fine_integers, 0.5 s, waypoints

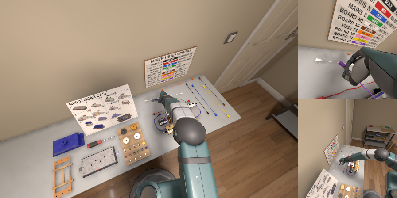R 103 723 107, -22 9 -97, 39 92 0, 0, tips 18 41 108, 19 53 109, 6 45 63. Base. Head 82 58. Camera -51 242 930, 7 52 -85, 99 -14 0
10334,72327,10726,-5839,-28442,-718,0,1805,4069,10753,1913,5259,10891,643,4477,6273,0,0,0,14316,10138

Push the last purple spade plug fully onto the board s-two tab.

9950,68329,20654,-3494,-30006,-1801,0,2106,6378,8950,2408,3048,9085,644,4480,6263,0,0,0,14310,10137
